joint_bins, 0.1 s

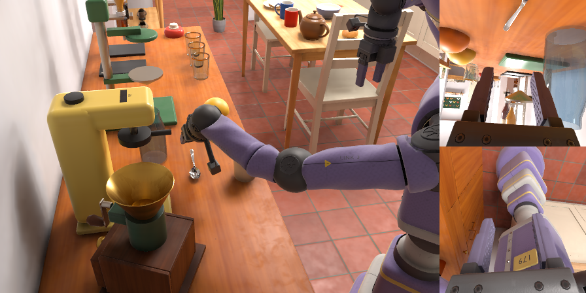R joints 138 45 -96 125 -51 93 -71, 242 -101 259, 0 0 -100, -50 -87 0, 41. L joints 70 22 -43 47 67 -59 152, 579 135 94, 56 -41 -72, 59 81 0, 40. Torso joints 382. Camera 55 779 665, 46 -67 -59, -82 -57 0

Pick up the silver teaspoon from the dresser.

128 128 128 128 128 128 128 154 128 128 128 128 128 128 128 152 128
